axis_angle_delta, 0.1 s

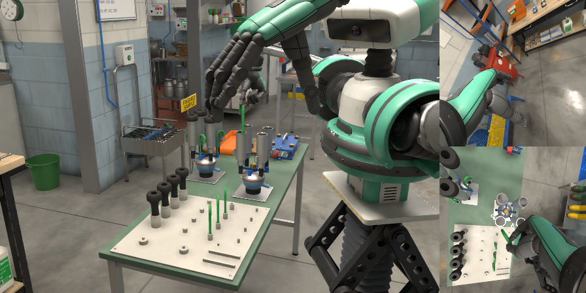R 220 -606 411, 53 34 -78, -66 -42 -63, 0, tips 16 36 124, 16 57 126, 7 44 68, -10 41 61, -21 40 55. L 381 458 668, 0 1 -100, -100 0 0, 96, tips 15 12 123, 21 -106 124, 4 -106 125, -13 -107 122, -28 -104 102. Base. Camera 486 902 780, -11 -94 -34, -99 11 -1

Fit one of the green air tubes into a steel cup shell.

right position: -3.5 -5.0 1.8; rotation: -0.08 0.01 1.00 6.8; thumb: 0.1 0.4 -0.1; index: 0.1 -0.5 -0.1; middle: 0.0 0.0 0.0; ring: 0.0 0.0 0.1; little: 0.1 0.0 0.1
left position: 0.0 0.0 0.1
base: 0.0 0.0 0.0
